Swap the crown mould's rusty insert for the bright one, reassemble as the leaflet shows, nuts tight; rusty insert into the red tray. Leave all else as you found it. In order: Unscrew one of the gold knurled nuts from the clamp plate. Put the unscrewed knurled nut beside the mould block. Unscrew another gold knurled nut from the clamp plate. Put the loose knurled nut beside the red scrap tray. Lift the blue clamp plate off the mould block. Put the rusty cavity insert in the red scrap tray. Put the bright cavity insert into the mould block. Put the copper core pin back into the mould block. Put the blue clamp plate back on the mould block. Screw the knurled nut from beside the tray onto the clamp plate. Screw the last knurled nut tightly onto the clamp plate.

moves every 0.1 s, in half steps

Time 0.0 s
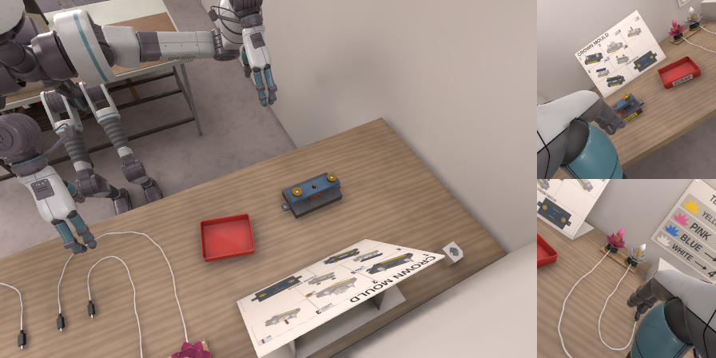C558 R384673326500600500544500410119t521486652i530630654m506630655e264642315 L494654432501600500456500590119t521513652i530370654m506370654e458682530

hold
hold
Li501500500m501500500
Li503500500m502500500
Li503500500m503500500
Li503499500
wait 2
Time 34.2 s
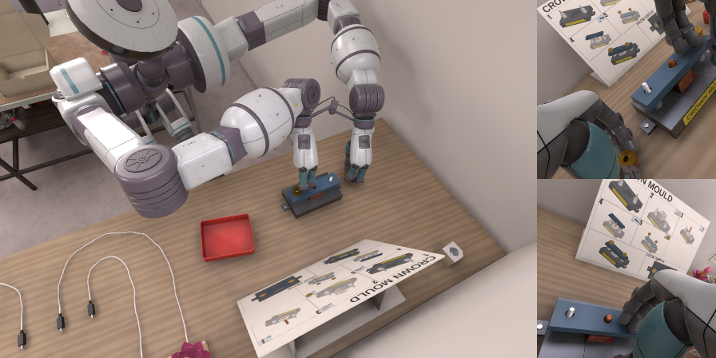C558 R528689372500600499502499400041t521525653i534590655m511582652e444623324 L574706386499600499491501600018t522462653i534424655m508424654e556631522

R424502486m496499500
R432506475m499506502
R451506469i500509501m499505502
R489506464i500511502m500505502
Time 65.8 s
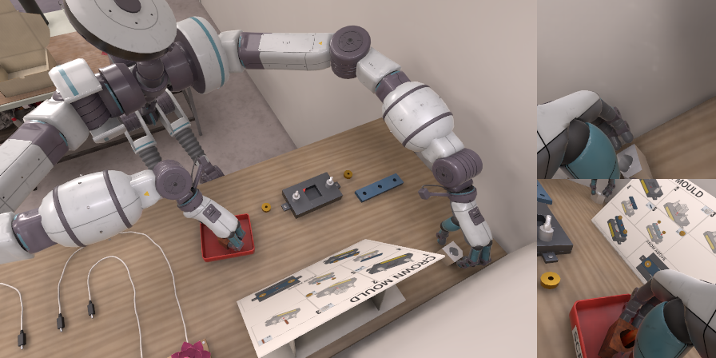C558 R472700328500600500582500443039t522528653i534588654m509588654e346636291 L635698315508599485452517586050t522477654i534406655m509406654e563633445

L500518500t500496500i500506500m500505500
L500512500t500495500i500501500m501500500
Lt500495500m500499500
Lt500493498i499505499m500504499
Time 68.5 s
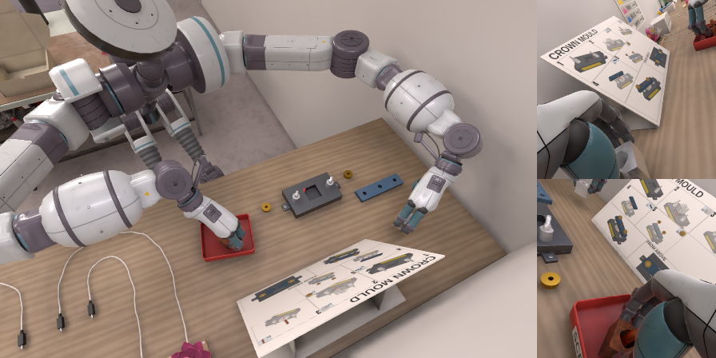C558 R472700328500600501582501443039t522528653i534587654m509588654e346636291 L603692337492599485553517583040t521471653i534412654m509411654e568645461

L444500532500560502500
L444498532502560501500
L444498532502562501500
L444500530502560501500e495510464
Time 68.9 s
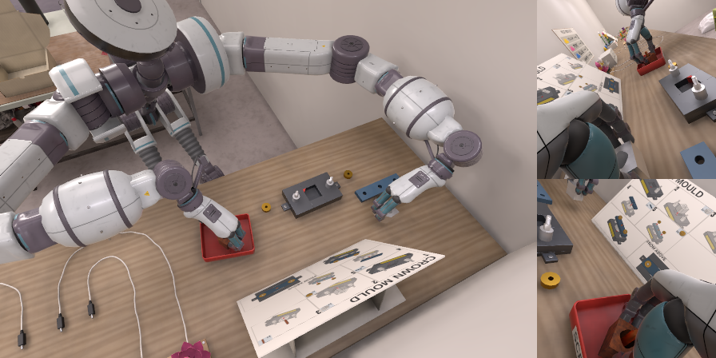C558 R472700327500600500582500443039t522528653i534587654m509588654e346636291 L590692345487599491586516548040t522471653i534412654m509411654e567646456

L451514526502552501500
L462528522502540501500
L478536512502524501500
L491536504
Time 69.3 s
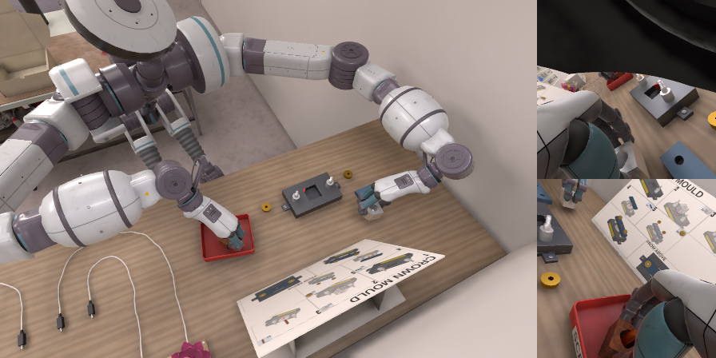C558 R472700328500600501582500443039t522528653i534587654m509588654e346636291 L583698349485599494595516527040t522471653i534412654m509411654e567649452

L496528501
L498514500
L500502500
hold
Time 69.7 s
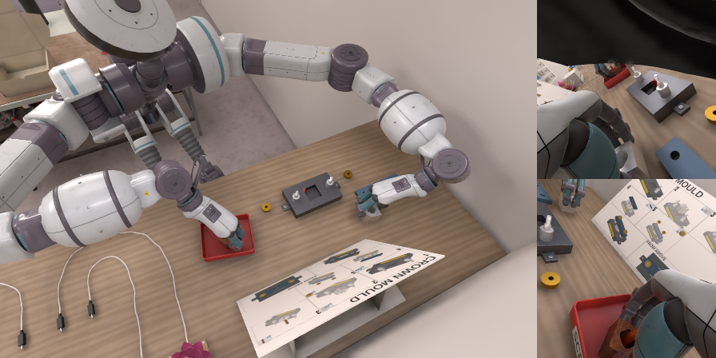C558 R472700328500600500582500443039t522528653i534588654m509588654e346636291 L583702349485599495595516526040t522471653i534411654m509411654e567651451

hold
L500504500t502469490i498517496m500515495
L500502500t501489498i499506499m500505499
Lt500501500i500499500m499500500
L500500502m499499500
hold
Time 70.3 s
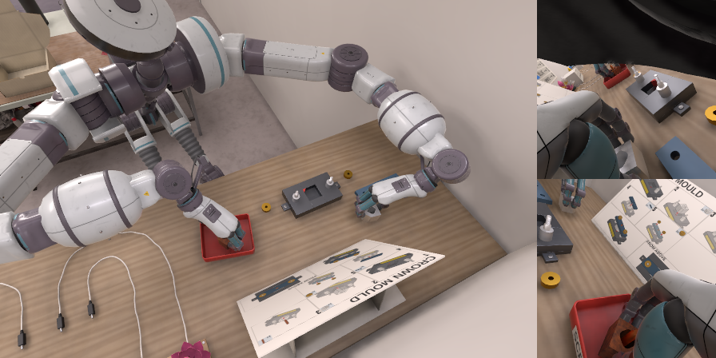C558 R472700328500600501582500443039t522528653i534587654m509588654e346636291 L583702349485599496595516526044t521473653i534409655m508409655e567651451

L500496500t500501500i500500499m500500499
L500482500t500503500i500498500m500498500
L500468500t500508500i500494500m501494500
L498458499504500491500t500510500i500489500m501489500
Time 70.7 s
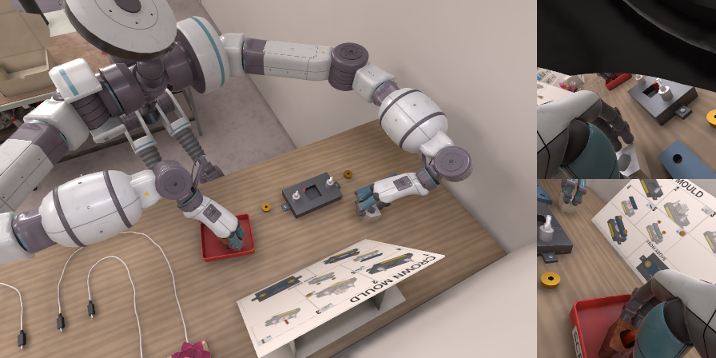C558 R472700328500600501582500443039t522528653i534587654m509588654e346636291 L583698349484599495595516526050t521477653i534407654m509406654e567649451

L496460493505498480500t500510500i500489500m500489500
L493470489507490478500t500505500i500494500m500494500
L496484493506478482500i500499500m500499500
L499494496504466491500i500502500m500502500
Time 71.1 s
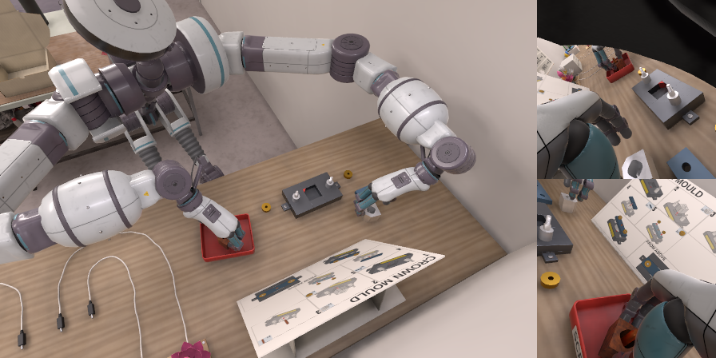C558 R472700327500600501582500443039t522528653i534588654m509588654e346636291 L583692347497600499595503531068t521485653i534397654m509396654e567643454

L500496500501456498500
L500498502500438500500m500502500
L499500502500422500500
L499498502498414500500e501494597
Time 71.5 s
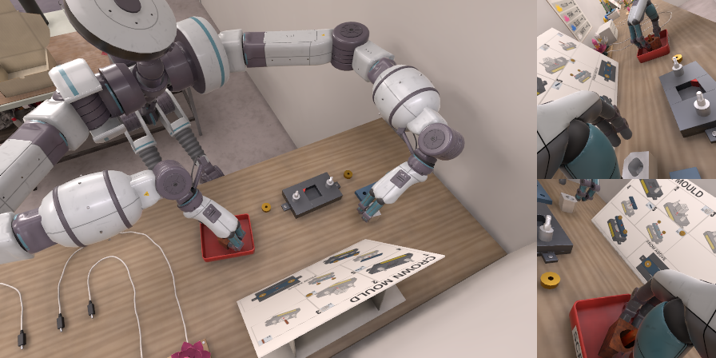C558 R472700328500600501582501443039t522528653i534587654m509588654e346636291 L583692347500600502570499571067t521486653i534399654m509399654e568640468

L498498500498414499500
L498500500498418499500
L498500500496424501500
L498500500496430501500e493482547
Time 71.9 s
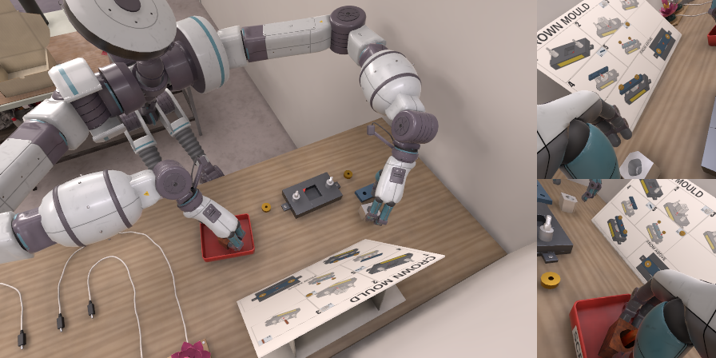C558 R472700328500600501582500443039t522528653i534588654m509588654e346636291 L583692347500600502524498597067t521486653i534399654m509399654e567636483

L498500500498432499500
L498502500500432498500
L500498500500432498500
L500500500500434498500e497480495
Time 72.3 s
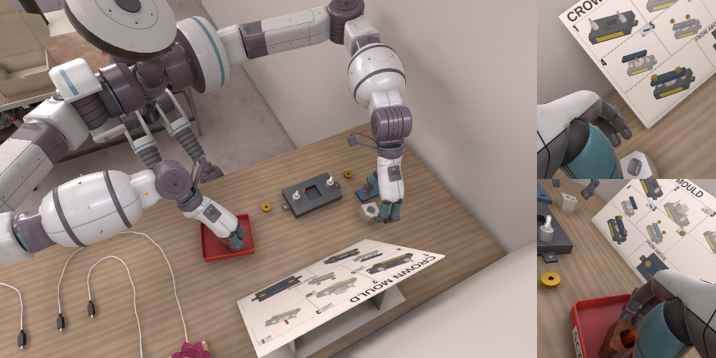C558 R472700328500600501582500443039t522528653i534587654m509588654e346636291 L583692347499600500474499596067t521486653i534399654m509399654e565630487

L500500500500430498500e500492484
L500502500501424498500
L500502500501418498500e499476453
L500500498501414498500
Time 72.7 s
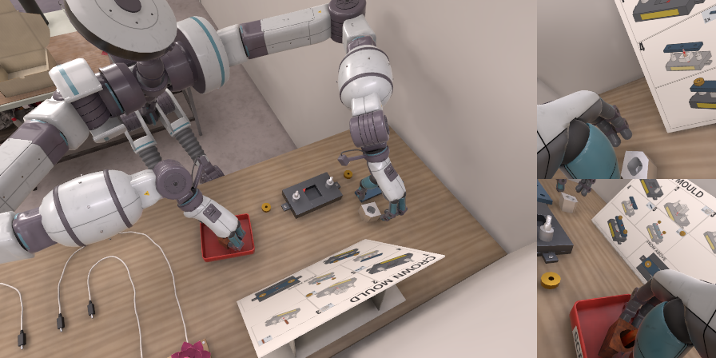C558 R472700328500600500582501443039t522528653i534587654m509588654e346636291 L583692347499600500428500570067t521486653i534399654m509399654e565627481

L500500498502414500500e497476420
L500498498504414499500
L500500500503416497500
L500500500503422497500
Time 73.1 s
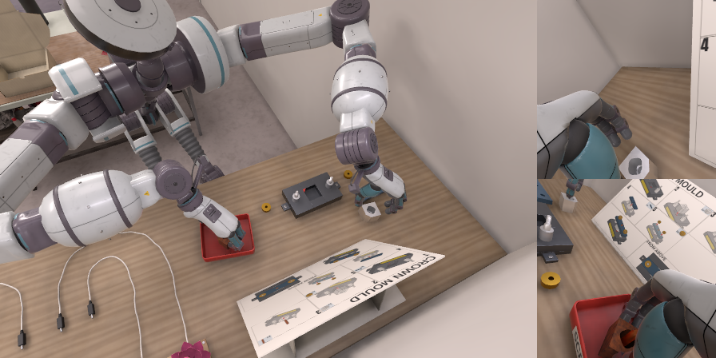C558 R472700328500600500582501443039t522528653i534587654m509588654e346636291 L583692347499600498400499506067t521486653i534399654m509399654e564621465

L500500500504440499500e491492428
L500502500504468499500
L500502500504490499500
hold
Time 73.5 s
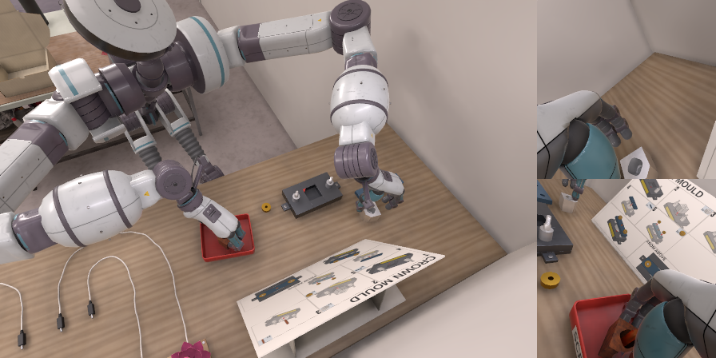C558 R472700328500600500582501443039t522528653i534587654m509588654e346636291 L583692347500600499402500478067t521486653i534399654m509399654e563620456

hold
L500508502502496500500t500497500i500503500m500503500
L503518503500494500500t500495500i500505500m500505500
L504526501500494500500i500505500m500505500
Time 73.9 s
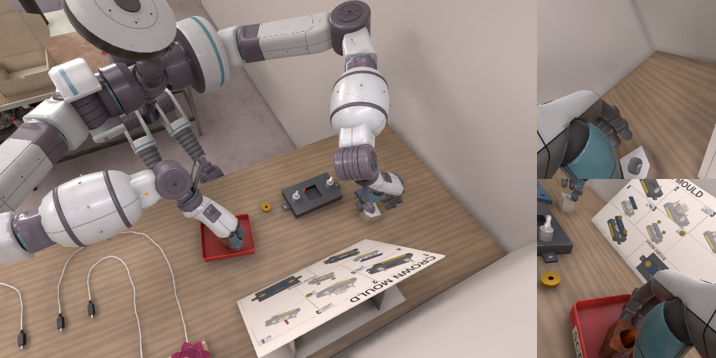C558 R472700328500600501582500443039t522528653i534587654m509588654e346636291 L583694347500600500403500476062t521483653i534401654m509401655e563621455

L502526501t500496500i500505500m500505500
L500524502t500496500i500505500m500505500
L500522502t500496500i500505500m500505500
L500516500t500496500i500505500m500505500
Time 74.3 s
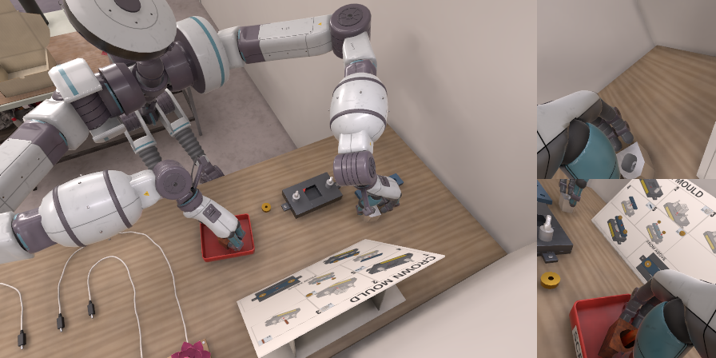C558 R472700328500600500582500443039t522528653i534588654m509588654e346636291 L584699348500600500403500474050t521478653i534407655m509408654e563623454

Rt505540486i498479494m498479492 L500510500t500496500i500505500m500505500
Lt500496500i500505500m500505500
Lt500501500i500505500m500505500
Li500501500m500500499
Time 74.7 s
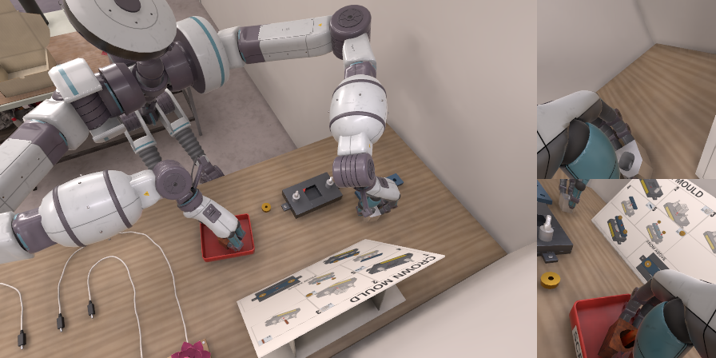C558 R472700328500600501582500443039t522528653i534587654m508587654e346636291 L584700348500600500403500474044t521477654i534413655m509413655e563623454

Lt501484497i499506499m500506498
Lt503467492i498513497m499513495
Lt504456486i498519494m499519493
Lt504459486i498520494m499519493
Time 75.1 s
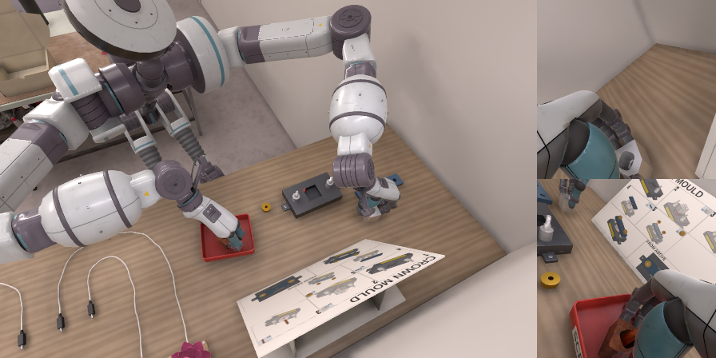C558 R472700328500600501582500443039t523528653i534587654m508587654e346636291 L584700348500600500403500474039t522473653i534414654m509413654e563623454

Lt504458486i498521494m499521493
hold
L500498500
L500496500
L500492500
L500482500
Rm499481493 L498466500
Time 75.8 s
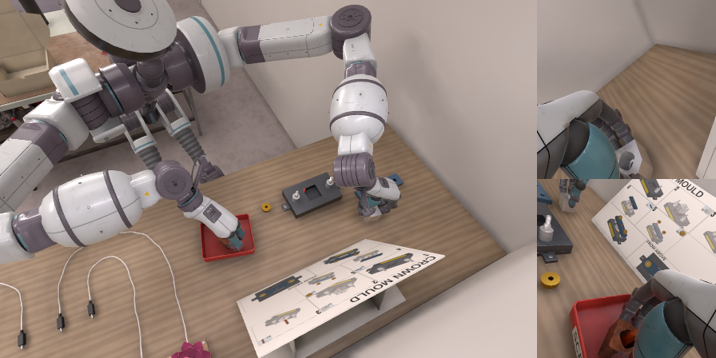C558 R472700327500600501582501443039t523528653i534587654m508587654e346636291 L584699348500600500403500474039t522473653i534414654m509414655e563623454

L494442501500504500500
L487420505500512500500e496474524
L466422514500530500500e499480548
L446440522500548500500
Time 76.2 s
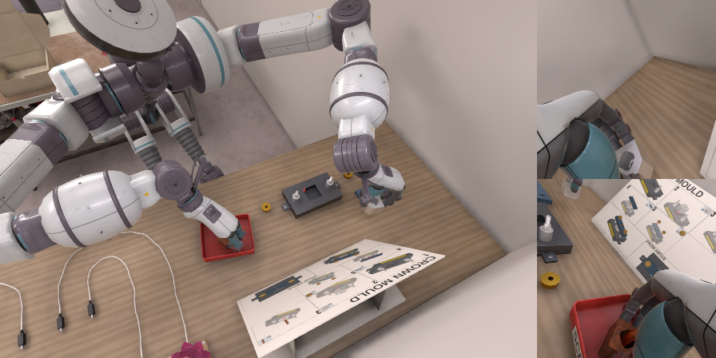C558 R472700327500600501582501443039t523528653i534587654m508587654e346636291 L580686349500600500401500485039t522473653i534414654m509414655e562618460

L436462526500558500500
L434478526499560502500
Rt503540486 L434488524499560502500
L434488524499562502500
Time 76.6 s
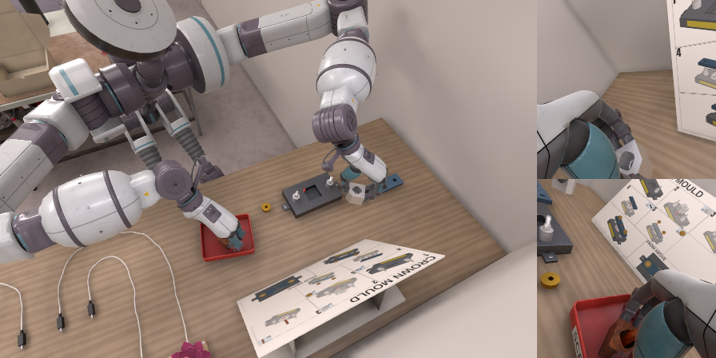C558 R472700328500600501582501443039t523528653i534588654m508587654e346636291 L567681354501600500404501528039t522473653i534414654m509414655e563618476

L432486527499562502500e502524574
L432486527499560502500e501528570
L432488527499560502500e497524565
L434490524499560502500e496524561
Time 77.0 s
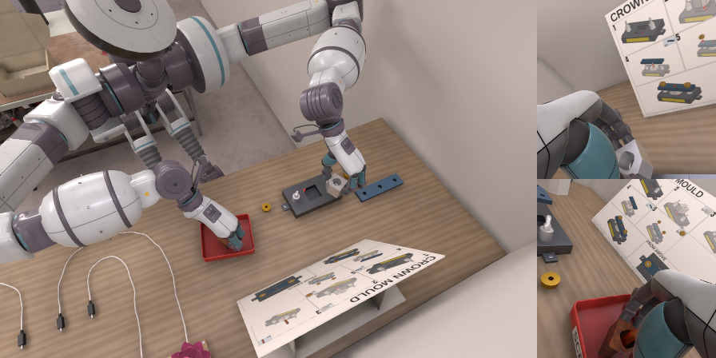C558 R472700328500600501582501443039t522528653i534587654m508587654e346636291 L554679359501600500422500563039t522473653i534414654m509414655e563622490

L436500524499560502500e497528554
L442518523500554502500e499530546
L463546515500536502500e501530531
L483564506499516504500e502528510
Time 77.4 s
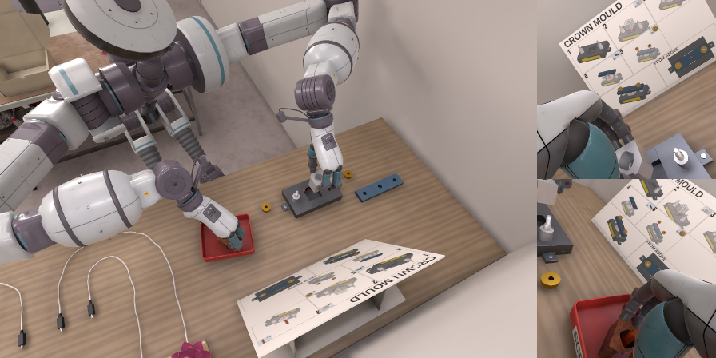C558 R472700328500600501582500443039t522528653i534587654m508587654e346636291 L541683364502600500456500590039t522474653i534414654m509414655e563628499

L494558501e504526501
L498536500e502514501
L498514500500500500500e501506498
Le502504500
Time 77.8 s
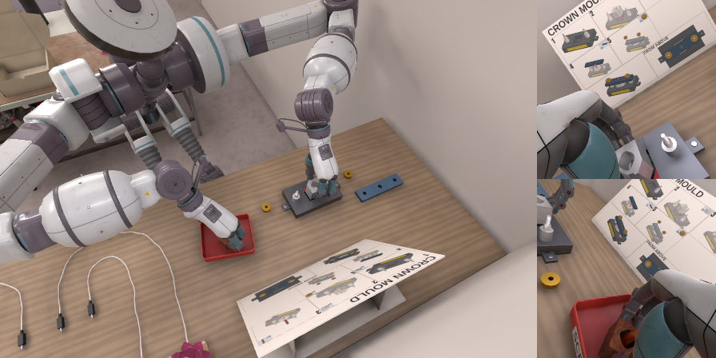C558 R472700328500600501582501443039t522528653i534587654m508587654e346636291 L541693364500600500457500590039t522474653i534414654m509414655e564632500

hold
hold
hold
hold
L500498498
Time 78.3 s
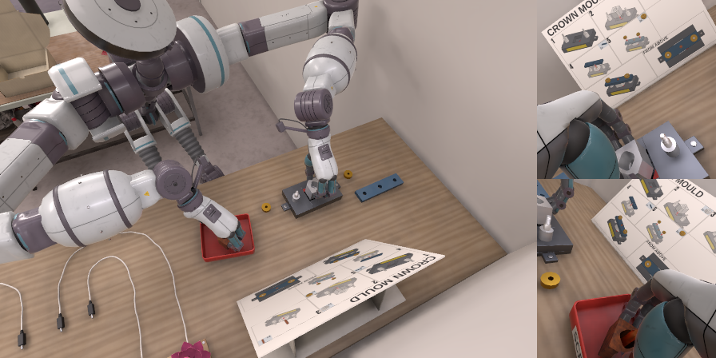C558 R472700327500600501582501443039t522528653i534587654m508587654e346636291 L540693364500600500457500590039t522474653i534414654m509414655e564632499

L500502498500502500500
L500506500
L500506500
Rt502540486 L500506500
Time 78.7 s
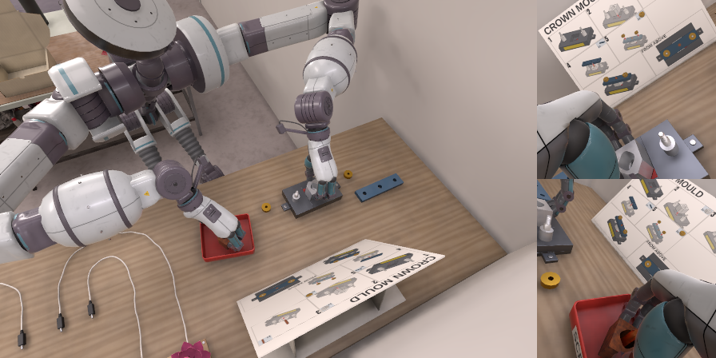C558 R472700328500600501582501443039t522528653i534587654m508587654e346636291 L540694364500600500458500591039t522474653i534414654m509414655e564632499

L500508500
L498508500
L498508500
L500506500
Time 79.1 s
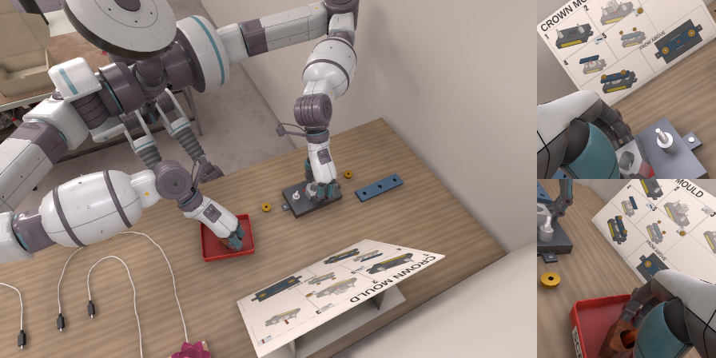C558 R472700328500600501582501443039t522528653i534587654m508587654e346636291 L540697364500600500458500591039t522474653i534414654m509414655e564633499

L500506500
L500506502
L500504502
hold
hold
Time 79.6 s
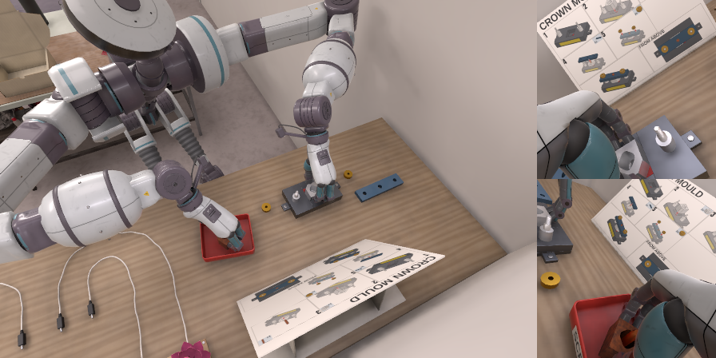C558 R472700328500600501582500443039t521528653i534587654m508587654e346636291 L540698364500600500458500591039t522474653i534414654m509414654e564633499

R500502500t501521495i499489498m500490497 L500502500t501478495i499511497m499511496
R500504500t501500500i500499500m500499500 Lt500501500i500501500m500501500
Rt500499500i500501500m500501500 Li500499500m500499500
R500504500500500500500
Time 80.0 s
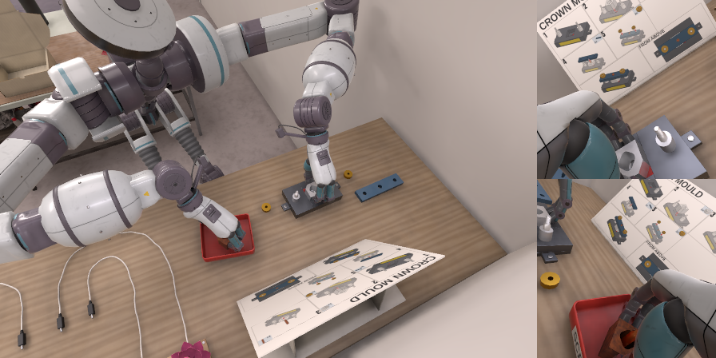C558 R472700327500600500582500443043t522525653i534588655m508588654e346636291 L540698364500600500458500591043t522476653i534413655m509413655e564633499

Rt500501500i500501500m500501500 L500500502t500499500i500499500m500499500
Rt500500499i500501500m500501500 L500496502t500500499i500499500m500499500
Rt500496500i500505500m500505500 L500486500t500504500i500495500m500495500
R500500500t500492500i500510500m500509500 L500470500t499507500i499491500m500491500
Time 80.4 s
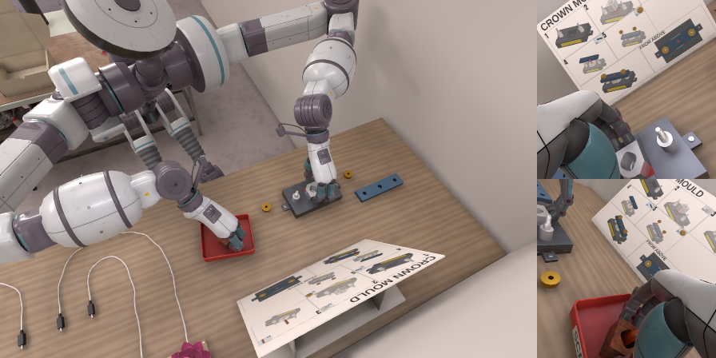C558 R472701327500600500582500443047t522524653i534591655m508591654e346636291 L540697364500600500458500591046t522477653i534410655m509410655e564633499

R500492500t500493500i500507500m500507500 L502442500t499508500i499489500m500489500
R500484500t500497500i499502500m501503500 L513424501t500505500i500494500m500493500
R500480500t500501500m501499500 L556440509t500501500m500498500
R500478500 L603470518e493518539
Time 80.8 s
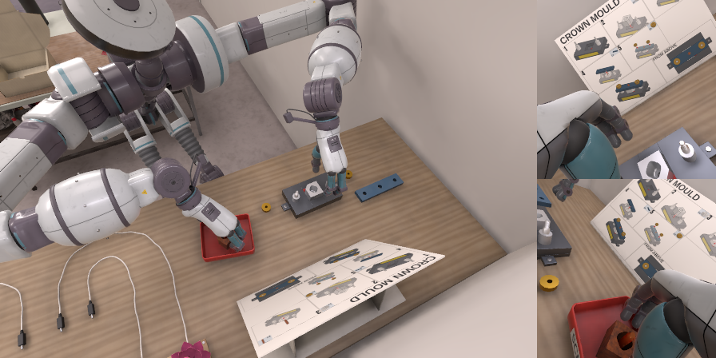C558 R472698327500600500582500443058t521519653i533597655m509597654e346635292 L548684365500600500458500591063t522484653i534401655m509400655e563629502

R502480501 L631492521e495532538
R502484501 L637500522
R500490500 L637500522
L633502521
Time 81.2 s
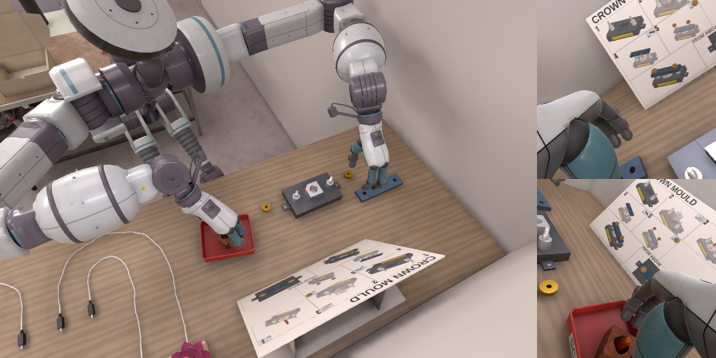C558 R472695328500600500582500443057t522519653i533596655m509596654e345634292 L578683370499600501458499591062t522483653i534401655m509401655e562634508

L628512520500498498500
L616530519
R502500500 L578558514e504522499
L536574506e504530501
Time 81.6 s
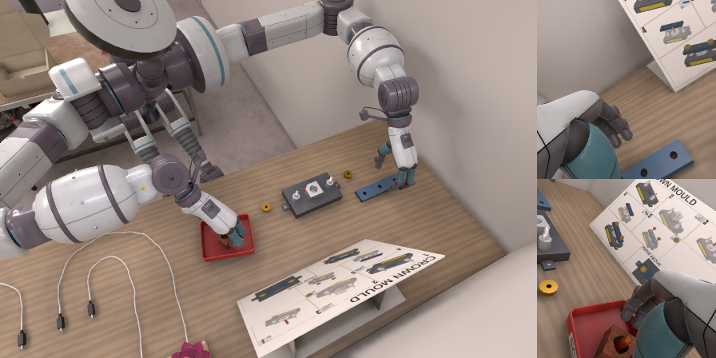C558 R472695328500600500582500443057t522519653i533596655m509596654e345634292 L598692373499600501458499591062t522483653i534401655m509401655e562637509

L511566502e502520501
L500542500
L496518499
hold
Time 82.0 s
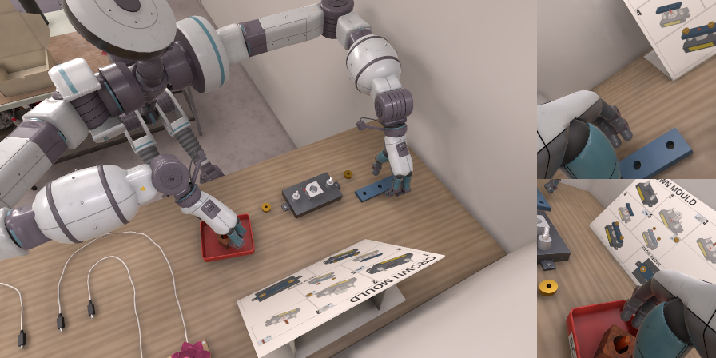C558 R472695328500600500582500443057t522519653i533596655m509596654e345633292 L599699373500600500458500591062t522483653i534401655m509401655e562640509

L500500500
hold
Rt500502500i500498500m500498500
R497502503t500505500i500495500m500495500
R493504504m500495500
